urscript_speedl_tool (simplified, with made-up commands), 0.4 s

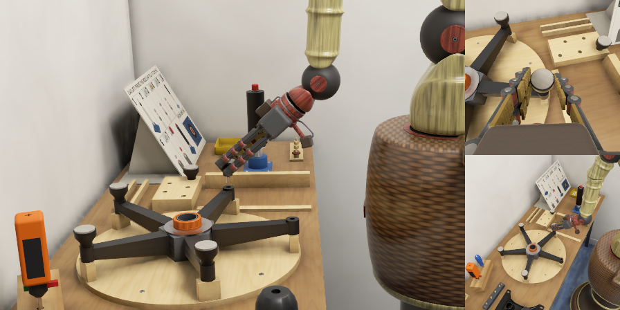R -23 442 1476, -72 67 19, 25 0 97, 39. Base. Camera 582, -1 28 96, 100 4 0

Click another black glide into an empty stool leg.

speedl(in_tool([-0.006, -0.001, 0.001, 0.01, 0.00, -0.02]), a=5)
rq_move(198)
set_base([0.000, 0.000, 0.000])
